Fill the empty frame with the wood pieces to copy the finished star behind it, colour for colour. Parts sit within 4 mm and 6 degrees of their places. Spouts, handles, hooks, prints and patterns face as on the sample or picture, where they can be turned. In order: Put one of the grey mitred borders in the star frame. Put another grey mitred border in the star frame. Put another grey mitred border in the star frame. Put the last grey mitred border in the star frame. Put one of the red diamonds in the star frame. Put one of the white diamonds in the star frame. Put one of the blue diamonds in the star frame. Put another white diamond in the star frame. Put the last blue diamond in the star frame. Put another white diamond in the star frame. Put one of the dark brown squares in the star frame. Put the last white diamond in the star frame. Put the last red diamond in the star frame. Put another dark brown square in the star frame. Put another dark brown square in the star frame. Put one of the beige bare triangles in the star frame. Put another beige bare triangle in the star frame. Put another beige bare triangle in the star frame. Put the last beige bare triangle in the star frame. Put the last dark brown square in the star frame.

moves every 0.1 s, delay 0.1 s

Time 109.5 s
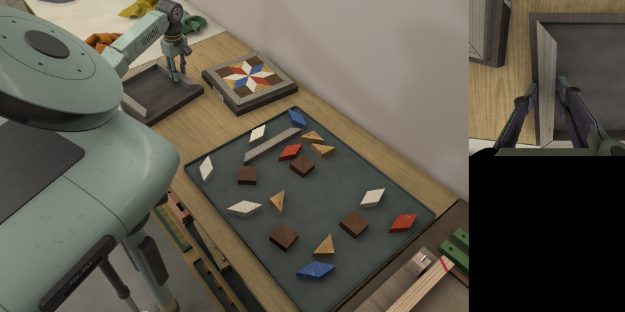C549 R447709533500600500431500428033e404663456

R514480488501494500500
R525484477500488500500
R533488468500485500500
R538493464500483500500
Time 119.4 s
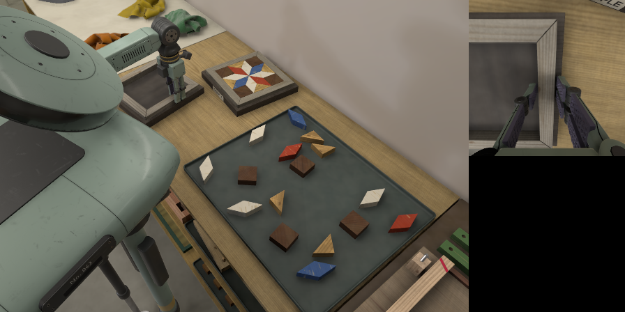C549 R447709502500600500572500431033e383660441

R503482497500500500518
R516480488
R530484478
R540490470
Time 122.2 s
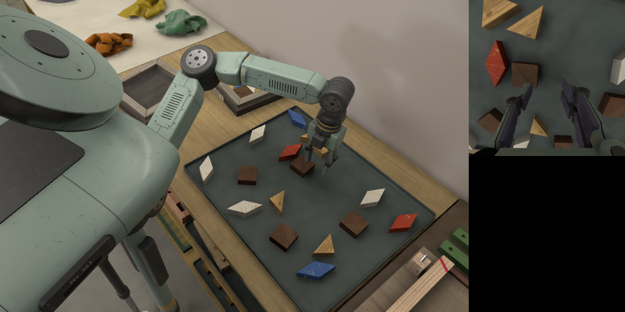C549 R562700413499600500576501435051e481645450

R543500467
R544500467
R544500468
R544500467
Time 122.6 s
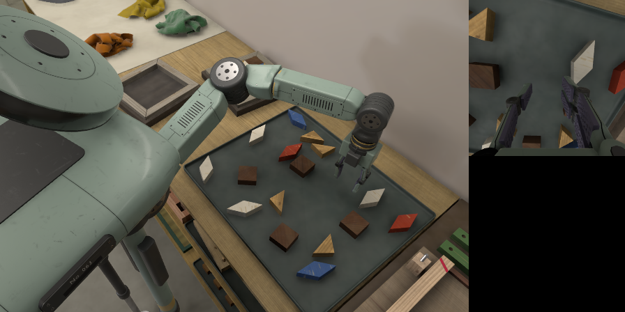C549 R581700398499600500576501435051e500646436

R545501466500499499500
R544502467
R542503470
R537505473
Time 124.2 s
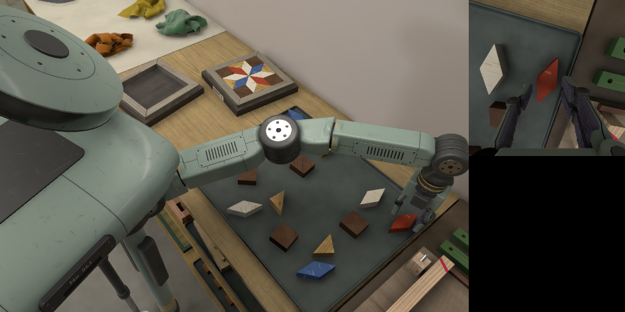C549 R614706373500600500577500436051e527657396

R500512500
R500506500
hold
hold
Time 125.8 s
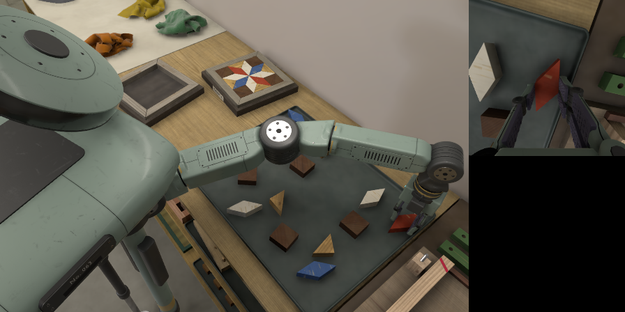C549 R614712373500600500577500436038e527660398

R493469505500501500500
R484465512500502500500
R472472522500503500500
R461482529500504501500
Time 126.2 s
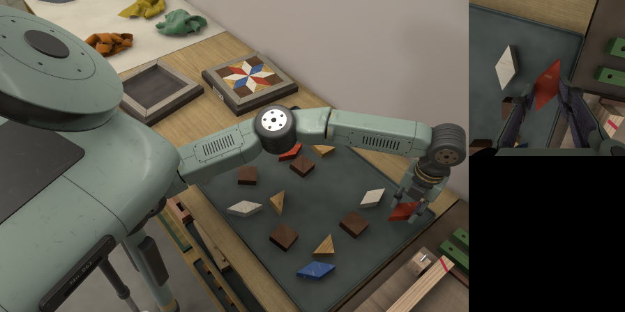C549 R609699377501600501576500434038e525653401

R456492532499505501500
R454496532499506501500e461485552
R454498533499506501500
R453500533500505501500
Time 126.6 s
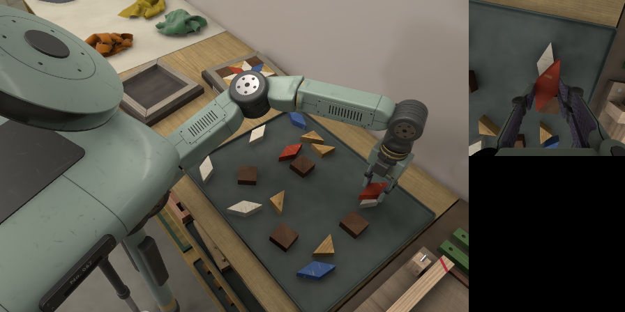C549 R591695390501600500570500429038e511646424

R454501533500505501500e460502541
R454501532500506502500e462511538
R454500534499506502500e459510535
R454500534499505501500
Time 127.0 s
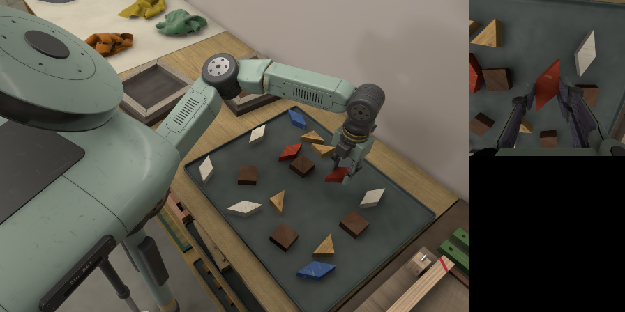C549 R571695404501600501564500423038e493645442

R455500533500505501500
R455500533500506501500
R456500532500506501500
R454501533500505501500
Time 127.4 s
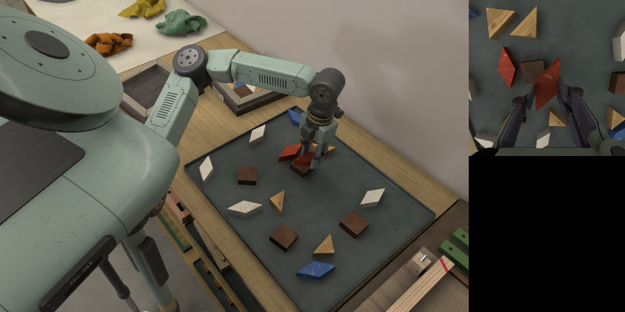C549 R552695418500600500558500418038e473647454

R454500533500505501500
R454500534500506501500
R455500533500506501500e448504506
R455500533500505501500
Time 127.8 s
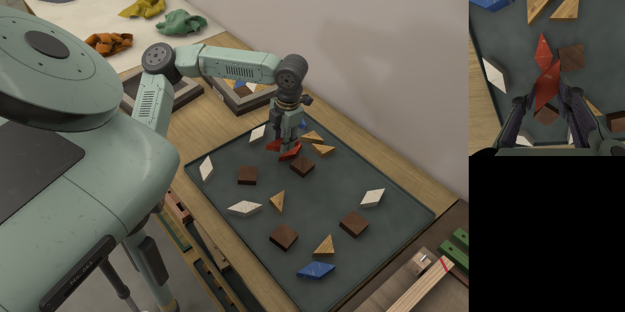C549 R533695433500600501551500414038e451649460

R454500533500505501500
R455500533500505500500
R455500533500505500500
R455500533500506501500e453506491
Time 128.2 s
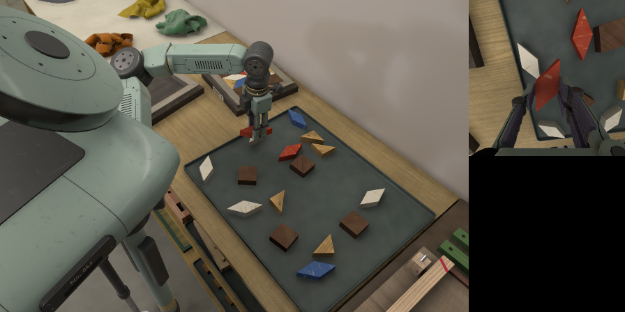C549 R513695447501600500545500410038e428652461

R455500533500506501500e453496485
R454500533500505501500e454493481
R454500533500505501500e458500482
R455500533500505500500e462499480
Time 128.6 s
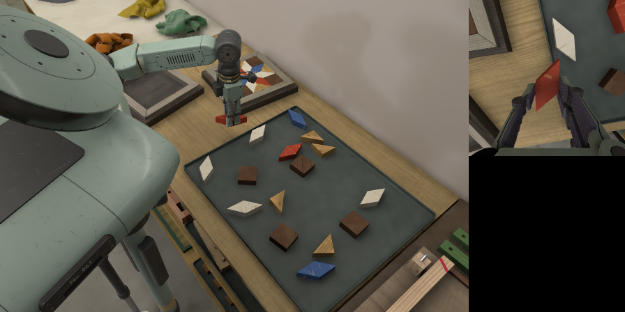C549 R494695461500600500537500407038e408653455

R457500532500505500500e466494478
R455499533501505501500
R454499533501506501500
R455500533500506500500e476497480
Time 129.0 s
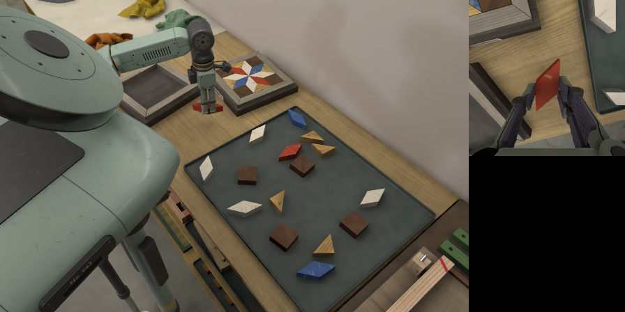C549 R474695475500600500530500404038e393653446

R456500533500505500500e480493481
R456499532501505501500
R455500533501505501500
R456501532500505500500
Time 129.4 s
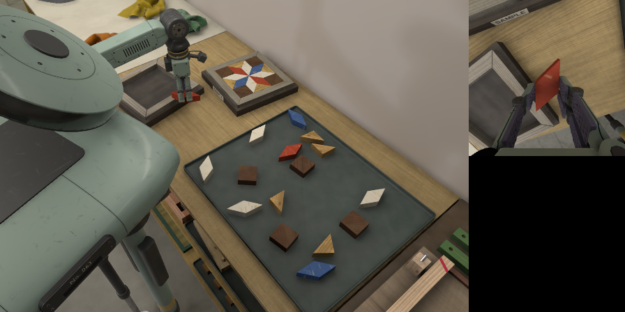C549 R455695489500600500522500402038e384653439

R455500532500505500500e492494489
R455500533501506501500e495490490
R455499533501506501500
R456501533501505500500
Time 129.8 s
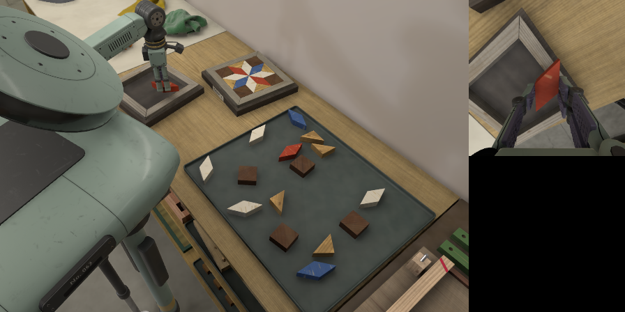C549 R436695503500600500514500401038e380653435

R457503532501505500500
R458504531501505501500
R464506527501505501500
R471510522501504501500
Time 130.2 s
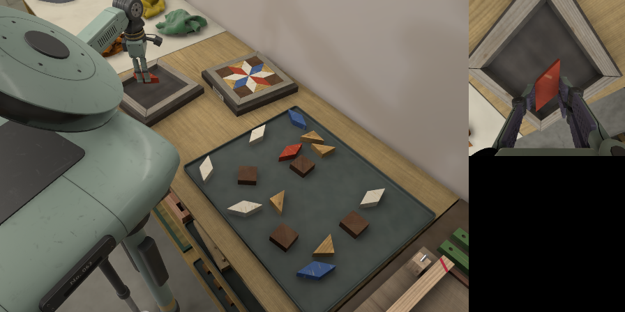C549 R417696517500600500506500400038e380655436

R483512514
R492512507
R499508503
R500503501500501500500
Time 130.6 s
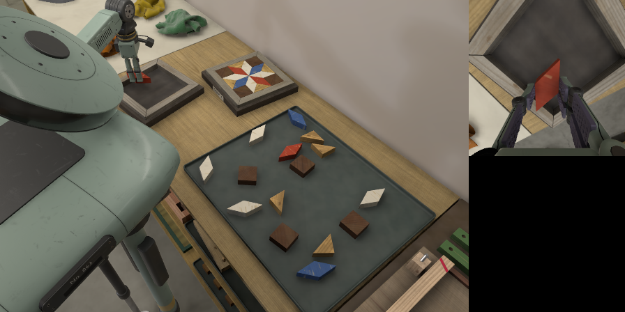C549 R411700522500600500504500400038e381658438

hold
hold
R501501500
R501503500
R501506500500501500500
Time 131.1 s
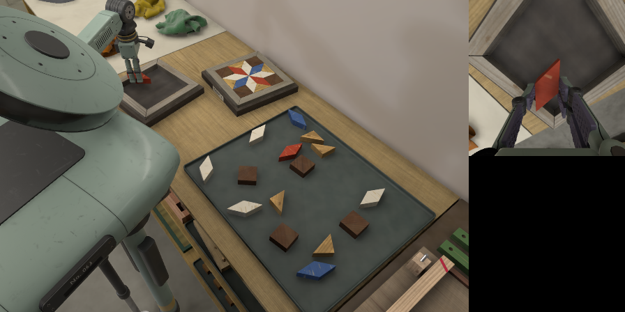C549 R411701522500600500503500400038e381658438

R500508500
R500511500
R500513500
R499512501
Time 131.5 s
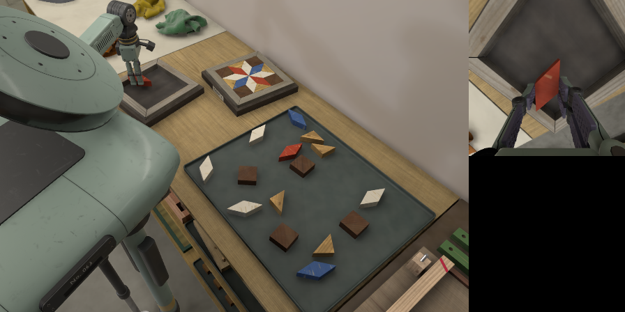C549 R411705522500600500502500400038e380660438

R499508501
R499504500
R500502500
R500501500
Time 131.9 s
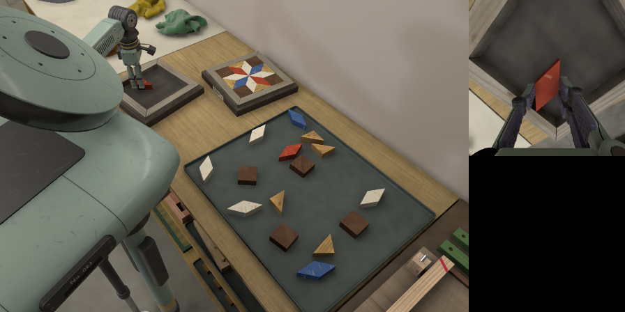C549 R411708522500600500502500400038e380662438

hold
hold
R500500500500500500510
R500500500500500500506
hold
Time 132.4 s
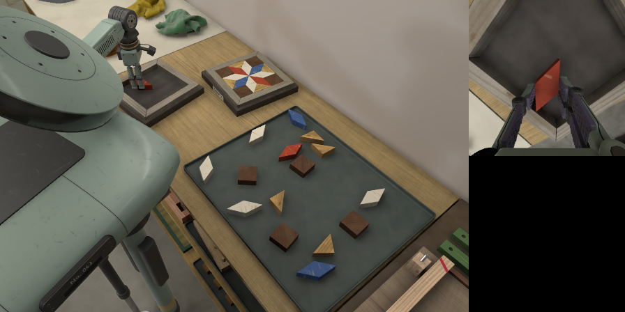C549 R411709522500600500502500400039e380662438

hold
hold
hold
R500491499
R503482497500500500507
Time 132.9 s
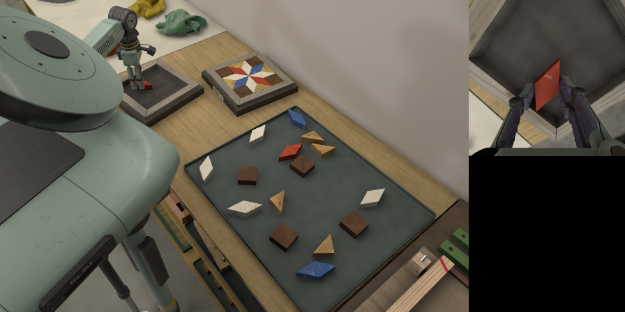C549 R411709522500600500502500400044e380662438

R515479485500499500500
R527483472500497500500
R535489464500495500500
R539494460499495500500
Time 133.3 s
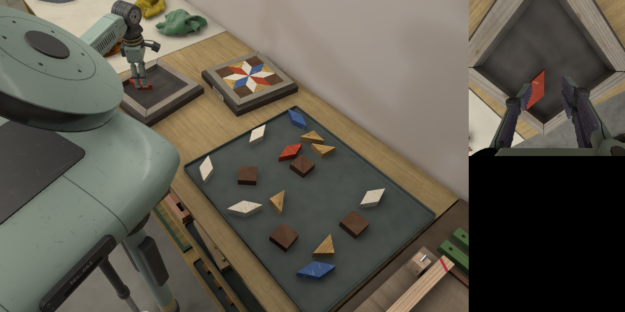C549 R418701514500600501505501400051e378658436

R540498459499495500500
R540500458499495499500
R540500457499495499500
R538500457499495499500
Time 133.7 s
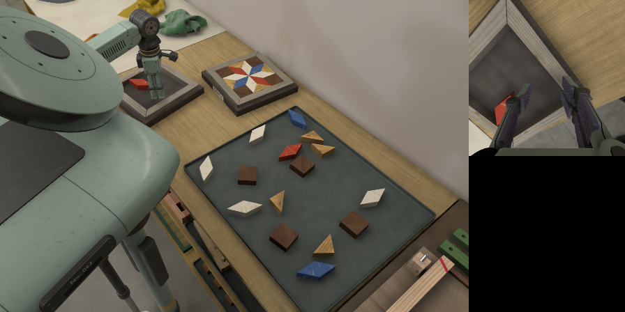C549 R435700496500600501512501401051e375655431

R538500457499495499500
R539501456499495500500
R538501455499495500500
R537500454499495499500
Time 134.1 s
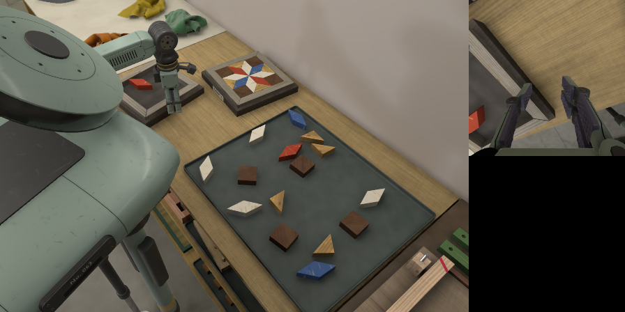C549 R451700478499600501520501402051e375651430

R534500454499495499500
R535500453499495499500
R534500453499495500500e513495513
R533500453499495499500e516502518
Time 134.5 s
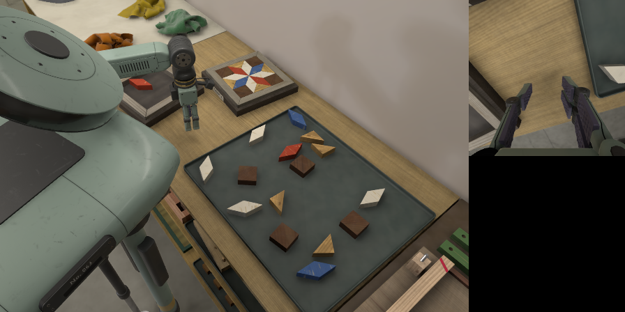C549 R466700458499600501527501404051e379646431

R532501452499495499500e519498518
R532501451499495499500e525501523
R529500451499495500500e529499524
R529500451499495500500e535500527
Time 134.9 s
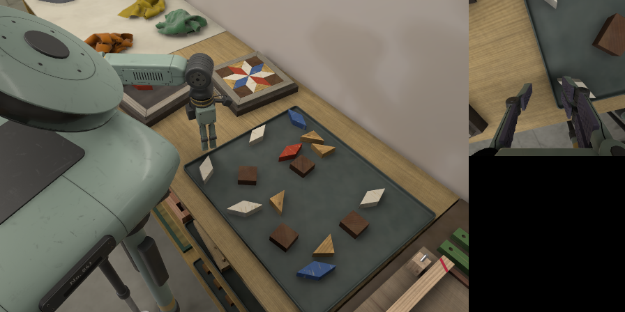C549 R479700437500600501534501406051e388645439

R529500449499495500500e543502530
R528500450499496499500e549502528
R527500449499496499500e556500526
R527501449499495500500e563499523
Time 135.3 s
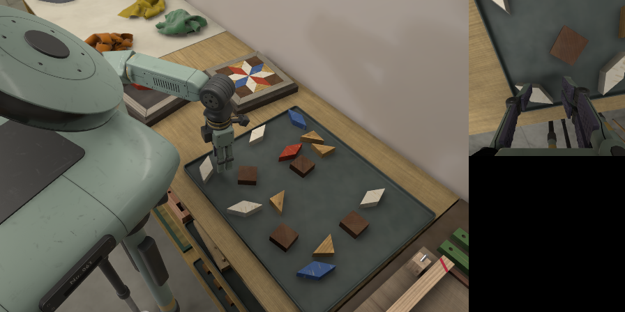C549 R491700416499600501541501409051e406644451

R526502449499495500500e571504520
R525502449499495499500e574503513
R522504456499496499500e567504507
R518506465499497500500e555502501
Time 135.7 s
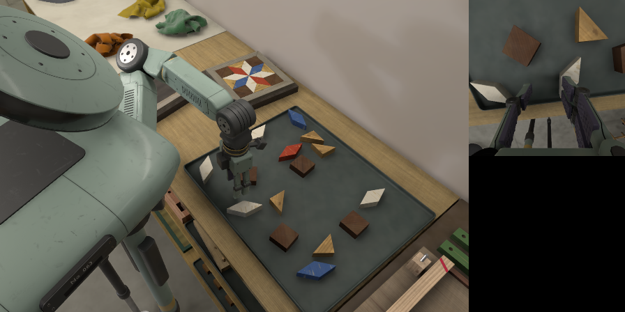C549 R502701394500600501547501412051e435644458

R512509477499498500500e537504500
R506509487e522507500
R502506494e510507501
R501502498e503504501
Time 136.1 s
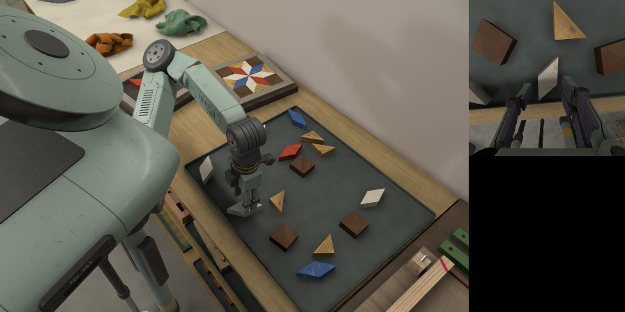C549 R506704385499600500549501413051e453645459

R500500500500500499500
R500500500
hold
R500501500
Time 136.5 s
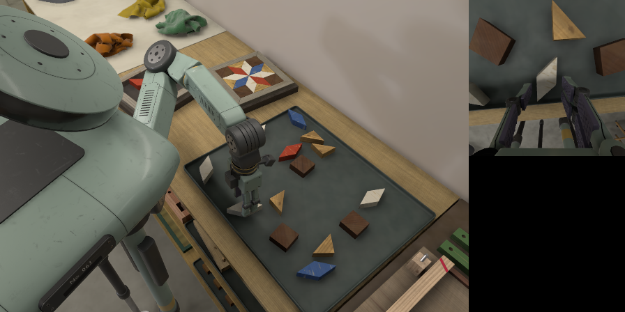C549 R506705385500600500550500413051e454646459

R500505501
R501511501
R501515501
R500515500
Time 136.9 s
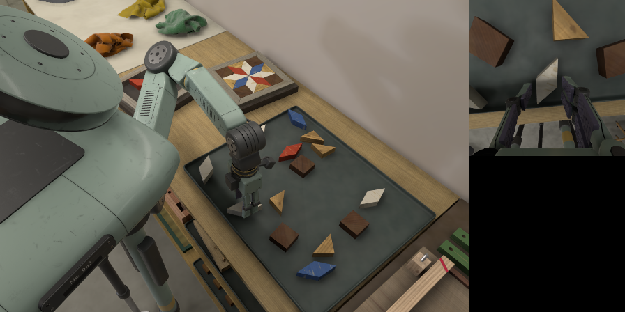C549 R506708385500600500550500413051e454647459

R500511500
R500506500
R500502500500499500500
hold
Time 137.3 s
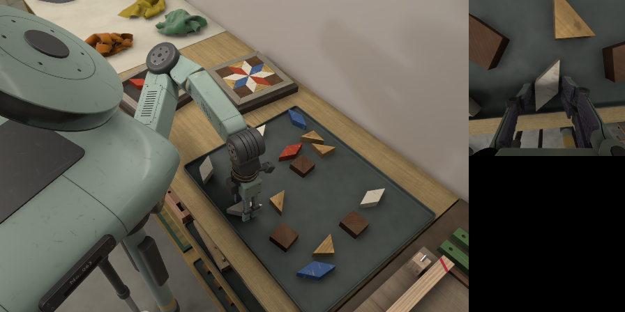C549 R506712386500600500550500413051e454648460

hold
R500500501500500500460
R500500501500500500460
R500500500500500500460
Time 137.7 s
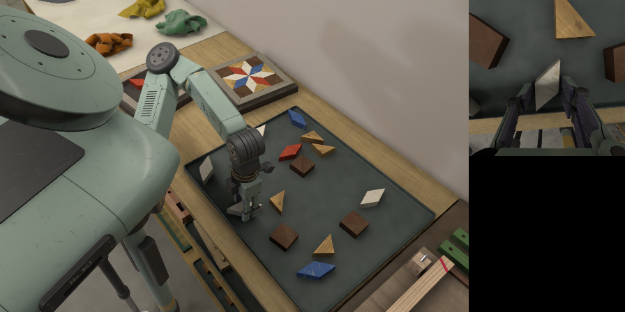C549 R506712386500600500550500414047e454648459

R500500500500500500460
R500500500500500500490
R500500500500500500490
R500500500500500500490
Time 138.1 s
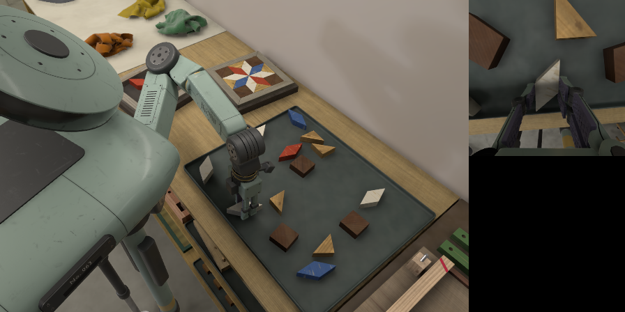C549 R506712386500600500550500414038e454648460

hold
hold
hold
R500490500
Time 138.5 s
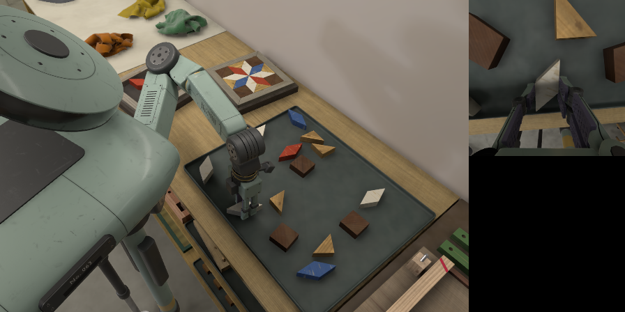C549 R506712386500600500550500414038e454648460

R499480501
R496470509
R491466519500499500500e474501502
R484472533500498500500e459512506
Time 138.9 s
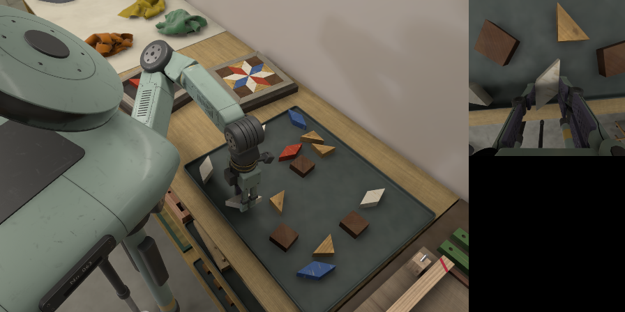C549 R505702388500600500550500414038e451646459

R478483544500498501500e449521506
R476492549500497501500e438517500
R475497550501497501500e433507491
R473499550501497501500e430501483
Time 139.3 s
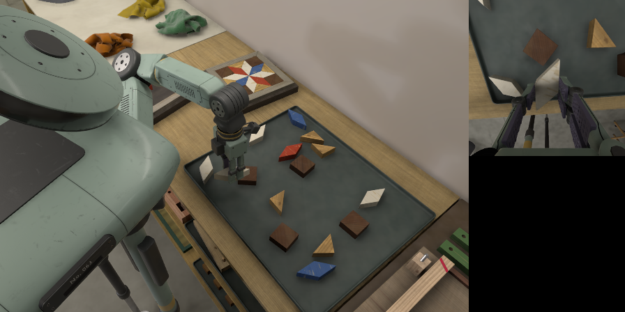C549 R496695407500600499554499416038e429653461

R472500550501497500500e435497475
R472501550501497500500e441498473
R471500550501497500500e449496470
R470500549501497501500e456499472
